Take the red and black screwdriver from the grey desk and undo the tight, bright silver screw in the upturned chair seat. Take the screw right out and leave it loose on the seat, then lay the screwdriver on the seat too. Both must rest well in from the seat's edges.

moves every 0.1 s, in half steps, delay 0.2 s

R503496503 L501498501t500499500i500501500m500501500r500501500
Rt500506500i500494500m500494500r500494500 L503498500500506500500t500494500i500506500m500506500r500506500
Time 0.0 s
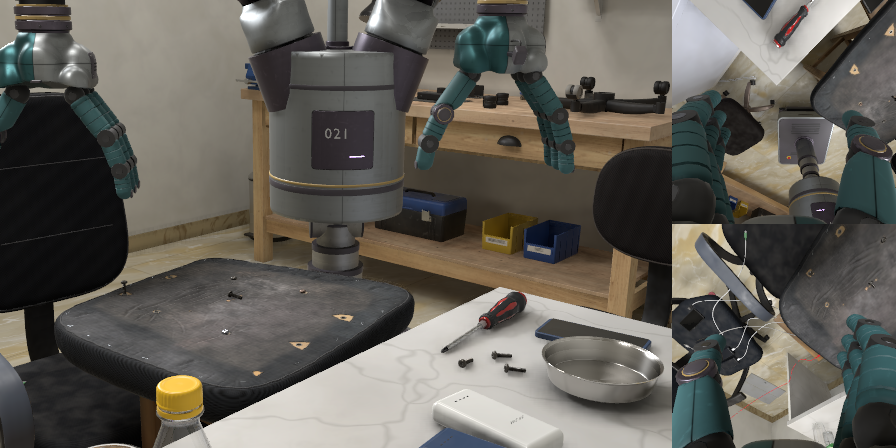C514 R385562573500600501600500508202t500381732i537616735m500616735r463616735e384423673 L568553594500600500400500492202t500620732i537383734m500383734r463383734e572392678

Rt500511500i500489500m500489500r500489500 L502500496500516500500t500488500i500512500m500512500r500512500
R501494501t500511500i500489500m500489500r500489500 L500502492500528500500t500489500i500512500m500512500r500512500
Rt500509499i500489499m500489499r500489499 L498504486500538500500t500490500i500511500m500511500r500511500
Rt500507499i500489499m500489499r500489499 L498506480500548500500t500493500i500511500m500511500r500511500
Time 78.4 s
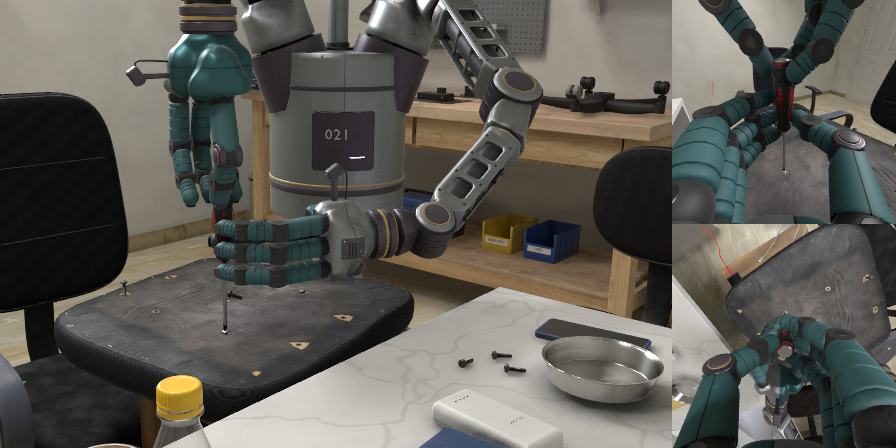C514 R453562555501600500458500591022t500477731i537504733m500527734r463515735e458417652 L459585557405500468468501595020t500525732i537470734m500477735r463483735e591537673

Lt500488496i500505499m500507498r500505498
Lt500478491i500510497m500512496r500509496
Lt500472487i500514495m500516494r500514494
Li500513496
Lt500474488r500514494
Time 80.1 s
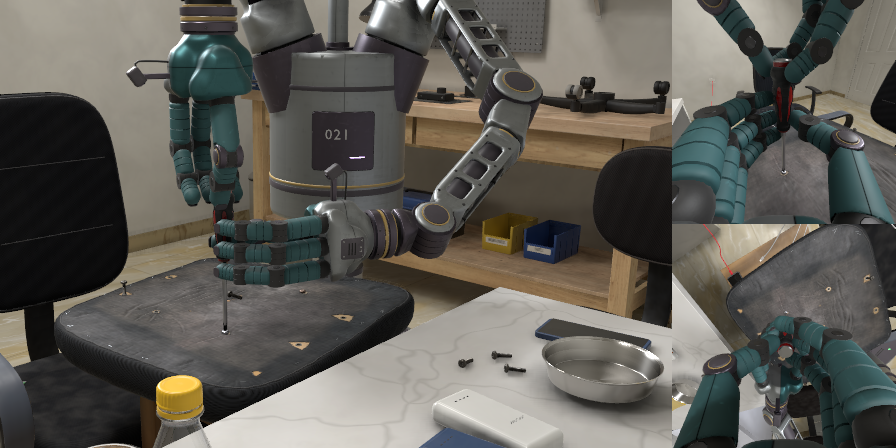C514 R453562554501600500455501589020t500478730i537497729m500527734r463515734e458417651 L459585557406500467467501594015t500522731i537472734m500478735r463484734e591538674

R500520503499478501500t500524490m500485496 L500504506500486500500
R500520503499486501500
R498520504
hold
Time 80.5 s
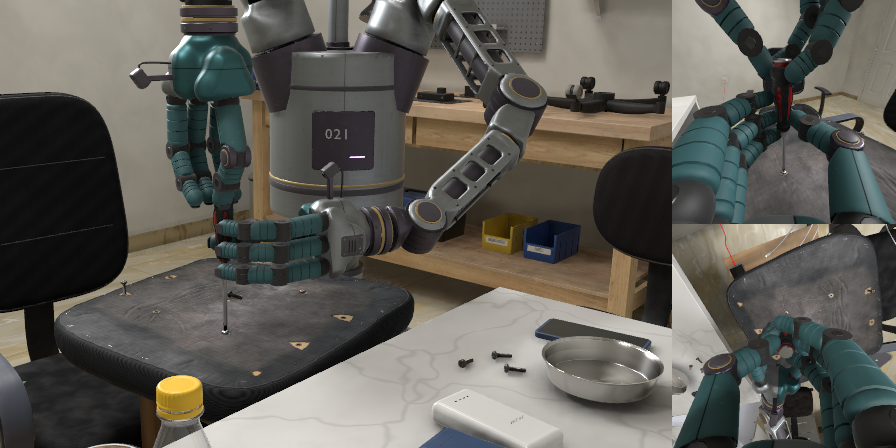C514 R453562554502600500444501583019t500480730i537497729m500527734r463515734e456418651 L459585558409500459459501591015t500522731i537472734m500478735r463484734e595541679

hold
R497526503500486503500 L500508503500494500500e501508504
R497530503500476503500 L500512503500488500500e506518516
R498530504499474501500 L500512506501486499500e506526524
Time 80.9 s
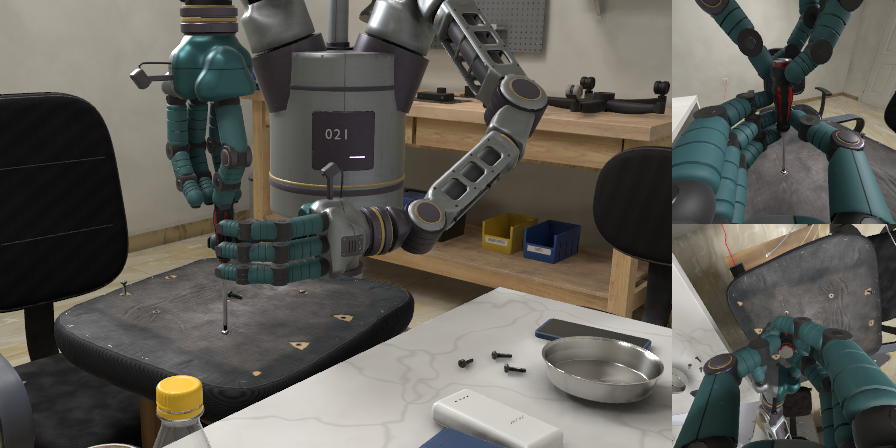C514 R453562554501600500441501581019t500480730i537497729m500527734r463515734e456419650 L459585557410499457457501590015t500522731i537472734m500478735r463484734e595542679

R498530504499474501500 L500512506501486499500e503524524
Le499516514
R498530504499490501500
hold
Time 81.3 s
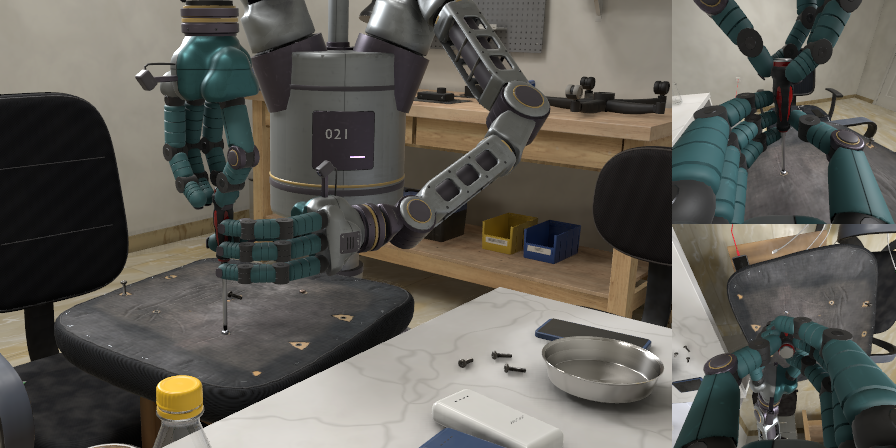C514 R454562554502600501431500573019t500481730i537497729m500528735r463515734e455420650 L458585558414499449449501586015t500522731i537472734m500478735r463484734e597546684

hold
R496536504499482501500 L500516503501494499500
R498542504499472501500 L500518503501488499500
R498542504497470503500 L500516503501486499500e497526524
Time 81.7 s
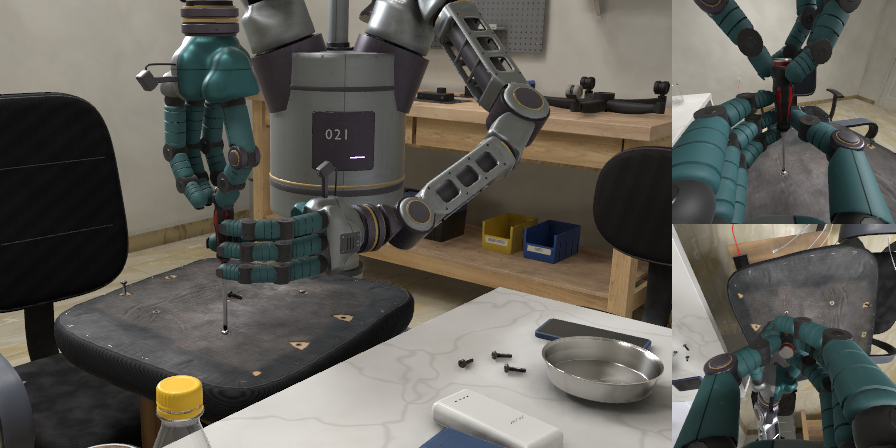C514 R454562553502600501429501571019t500481730i537497729m500528735r463515734e454420650 L458585558415499448448500585015t500522731i537472734m500478735r463484734e597547685

R498542504497470503500 L501518504501488499500e501512513
L501518504501492499500e501506504
hold
R494540505497488503500
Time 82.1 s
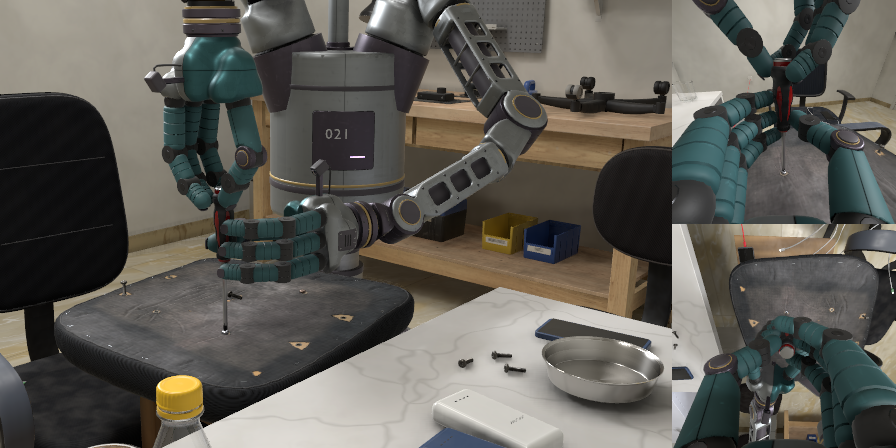C514 R455562553502600501421500561019t500481729i537497729m500528735r463515734e453421649 L458585558420499440440500580015t500522731i537472734m500478734r463484734e597551689

L501518501
R494542505497486503500 L501518501501500499500
R497548505499478501500 L500520503501496499500e499498499
R497552505499470501500 L500522503501490499500e500498500
R496554504497466503500 L498522504501486499500e501500501
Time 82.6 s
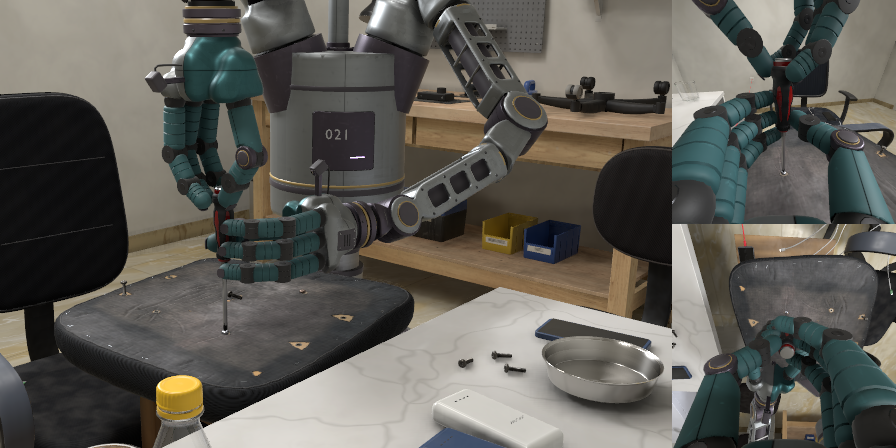C514 R455562553501600502420500560019t500481729i537497729m500528735r463515734e453422649 L458585558420498440440500580015t500522731i537472734m500478734r463484734e597551689

R497554505497466503500 L500524506503488497500e501502501
R495552507496472501500 L501524504503492497500e501500499
R494552505 L501524504503498497500e503494495
hold
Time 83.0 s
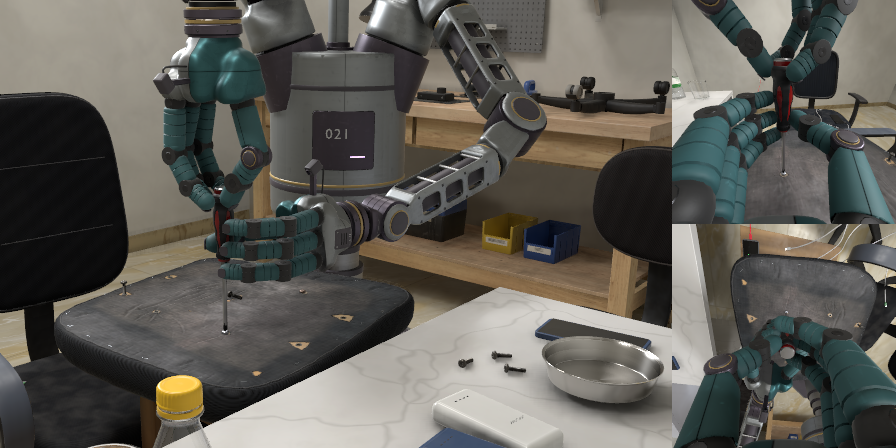C514 R455563553501600503413500549019t500482729i537497729m500529735r463515733e452423649 L458585558426498433433500574015t500522731i537473734m500478734r463484734e597553690

hold
R494558505497474503500 L498524504501496499500e500492492
R494560505497466503500 L500528506503492497500e500492492
R494562505496470501500 L500528506504494496500e500494494
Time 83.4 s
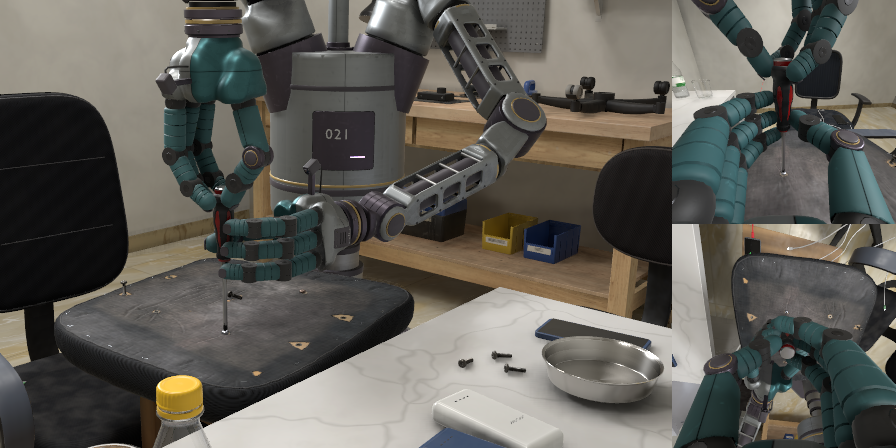C514 R455563553501600503411500546018t500482729i537497729m500529735r463515733e452423648 L458585558428497431431500572015t500522731i537473734m500478734r463484734e597552689

Le502494493
L501528504503500497500
R494560505494480503500
hold
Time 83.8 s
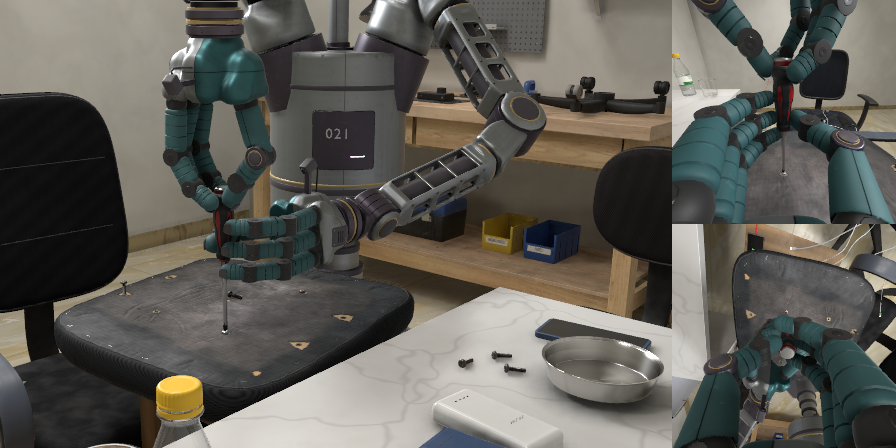C514 R456563553501600503409500542019t500482728i537497729m500529735r463515733e452424648 L458585558430498428428500570015t500522731i537473734m500478734r463484734e597552690

hold
R491562505496472501500 L498528504503496497500e500492492
R493564504496464501500 L497530505502492496500e498494491
R491564505496468501500 L498532504503494495500e497498497
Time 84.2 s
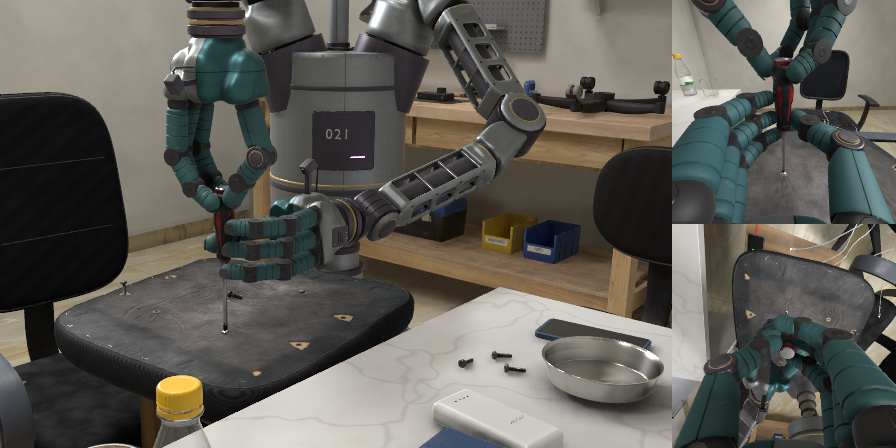C514 R456563553501600503409499541019t500482728i537497729m500529735r463515733e452424648 L458585558431498428428500569015t500522731i537473734m500478734r463484734e597552689

R493556507494478500500 L503526503503498497500e499500501
Le500500503
Rt500518492m500479494r500498501
L510524505
